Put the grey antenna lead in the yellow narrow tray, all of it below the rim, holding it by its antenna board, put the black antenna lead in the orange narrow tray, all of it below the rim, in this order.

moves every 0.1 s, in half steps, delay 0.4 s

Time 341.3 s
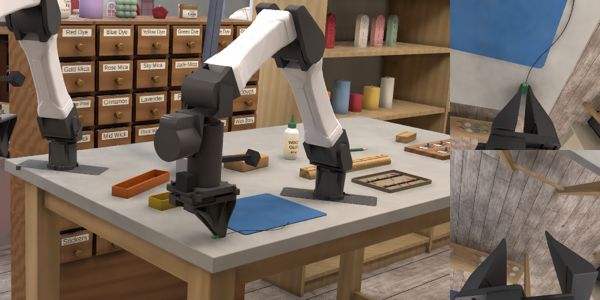C513 R395581577501600502598499479075 L499606556496600492569497427011

hold
hold
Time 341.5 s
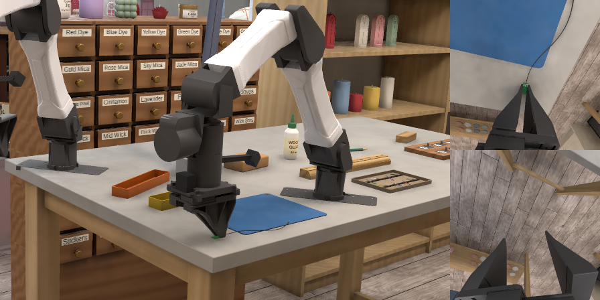C513 R395581577501600502598499479075 L499606556496600491568496427009

L503510503
L503500503
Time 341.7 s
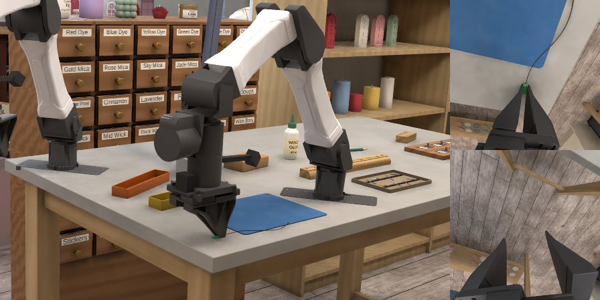C513 R395581577501600502598499479075 L499606556496600491568496427009

L502482504
L498458509
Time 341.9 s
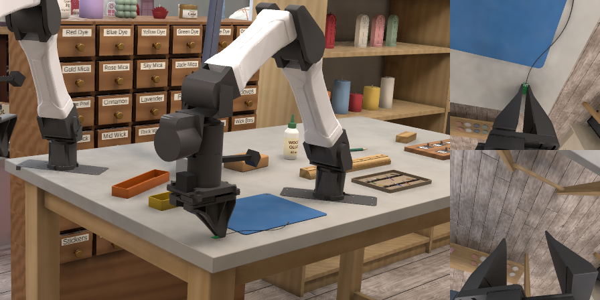C513 R395581577501600502598499479075 L499606556496600491568496427009

L495428509499500504500
L491406513
